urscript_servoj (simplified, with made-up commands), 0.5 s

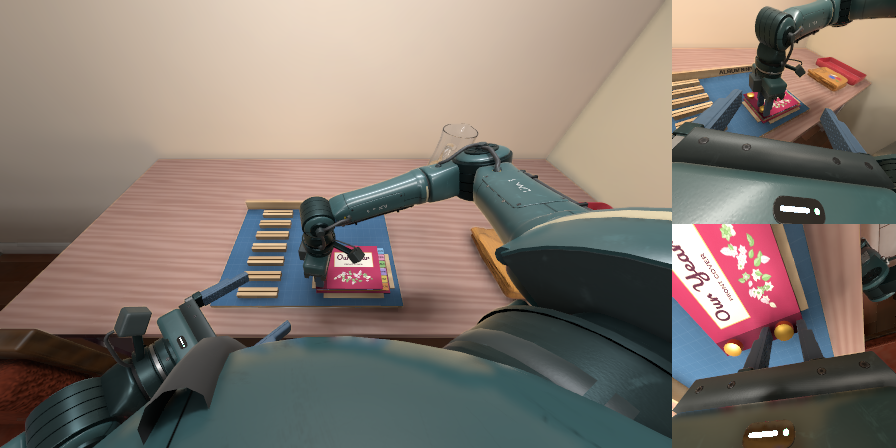R joints 74 40 -98 112 -109 77 -159, 385 -138 828, 1 0 -100, -80 59 -1, 35. L joints 18 55 -56 142 -136 19 1, 295 3 983, 32 -93 -20, -95 -33 1, 110. Torso joints 403. Base. Head -27 46. Camera 101 -36 1332, 62 -31 -72, -45 -89 0
right: servoj([1.2910, 0.7056, -1.7187, 1.9577, -1.9060, 1.3501, -2.7708])
right: rq_move(173)
left: servoj([0.3164, 0.9643, -0.9846, 2.4721, -2.3768, 0.3323, 0.0131])
left: rq_move(0)
set_torso([0.403])
set_base([0.000, 0.000, 0.0000])
set_head([-0.4665, 0.8106])

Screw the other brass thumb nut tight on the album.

right: servoj([1.2910, 0.7044, -1.7193, 1.9576, -1.9080, 1.3513, -2.7758])
right: rq_move(184)
set_base([0.000, 0.000, -0.0001])
set_head([-0.4646, 0.8105])
